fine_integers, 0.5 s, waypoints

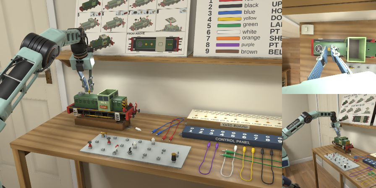R 763 103 990, 33 10 -94, 26 -97 -1, 13. Base. Camera -379 -660 1376, 88 37 -31, 38 -93 -5
76290,10305,98960,-30148,-3979,-5323,1326,0,0,0

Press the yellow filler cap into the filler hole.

76319,10358,97465,-30285,-3975,-5272,0,16,2,-1
